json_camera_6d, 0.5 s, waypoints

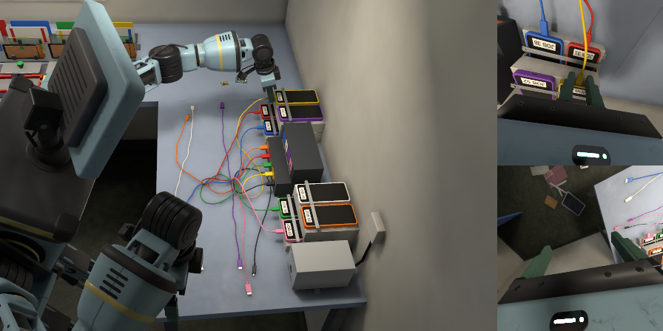R -130 222 868, -7 66 75, 7 -74 67, 110. L 80 -246 1667, 19 63 75, -12 -74 66, 21. Base. Camera 1184, 7 -66 -74
{"right": {"position": [-0.130, 0.222, 0.868], "rotation": [-0.995, -0.095, -0.003, 0.069, -0.742, 0.667], "gripper": 0.110}, "left": {"position": [0.080, -0.246, 1.667], "rotation": [-0.975, 0.214, 0.062, -0.121, -0.743, 0.658], "gripper": 0.021}, "base": [0.000, 0.000, 0.000]}

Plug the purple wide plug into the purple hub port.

{"right": {"position": [-0.130, 0.222, 0.868], "rotation": [-0.995, -0.095, -0.003, 0.069, -0.742, 0.667], "gripper": 0.110}, "left": {"position": [0.075, -0.254, 1.658], "rotation": [-0.974, 0.218, 0.058, -0.126, -0.742, 0.658], "gripper": 0.017}, "base": [0.000, 0.000, 0.000]}
